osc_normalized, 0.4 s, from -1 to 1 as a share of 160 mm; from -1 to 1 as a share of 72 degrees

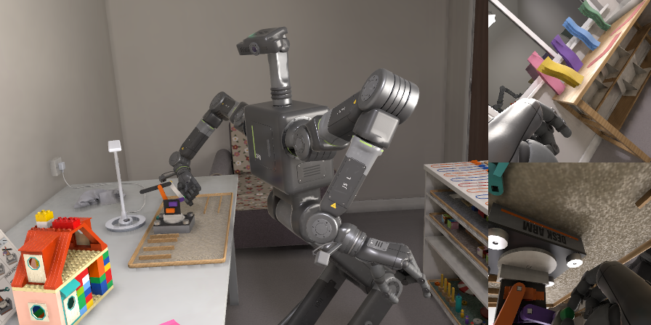R 241 -429 122, 41 91 -3, -46 18 -87, 3, tips 17 33 106, 19 58 108, 6 45 63, -10 43 56, -22 42 51. L 46 622 170, -37 25 -89, 52 -74 -42, 35, tips 15 -12 124, 15 -81 125, 7 -44 74, -10 -41 66, -22 -39 60. Base. Camera 665 1323 696, -35 -90 -24, -92 38 -7

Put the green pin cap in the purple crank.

[0.009, 0.012, 0.001, 0.000, 0.000, 0.000, 1.00, 0.000, 0.000, 0.000, 0.000, 0.000, 0.000, 0.000, 0.000, 0.000, 0.000, 0.000, 0.000, 0.000, 0.000, 0.000, 0.000, 0.000, 0.000, 0.000, 0.000, 0.000, 0.26, 0.000, 0.000, 0.000, 0.000, 0.000, 0.000, 0.000, 0.000, 0.000, 0.000, 0.000, 0.000, 0.000, 0.000, 0.000, 0.000, 0.000, 0.000]
